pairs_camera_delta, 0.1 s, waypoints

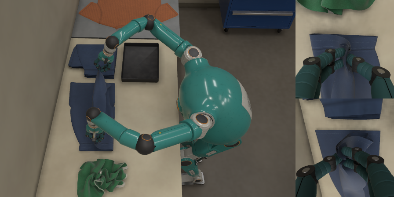R -277 -177 1946, -36 54 76, 93 21 29, 0, tips 0 -12 144, 12 2 146, -12 4 144. L -278 214 1756, -8 59 81, -100 -5 -6, 0, tips 0 10 145, 12 -6 147, -12 -7 146. Base. Camera 1651, 0 -58 -81

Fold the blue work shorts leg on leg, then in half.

R: position x=-17 y=+10 z=+15 rotation rx=+0.2 ry=+0.2 rz=-0.1 thumb thumb_x=+0 thumb_y=+25 thumb_z=-14 index index_x=+0 index_y=-19 index_z=-11 middle middle_x=+0 middle_y=-15 middle_z=-8 | L: position x=-6 y=+4 z=+6 rotation rx=+0.2 ry=+0.2 rz=-0.2 thumb thumb_x=+0 thumb_y=-28 thumb_z=-17 index index_x=+0 index_y=+22 index_z=-12 middle middle_x=+0 middle_y=+20 middle_z=-10 | base forward=+0 left=+0 turn_left=+0.0
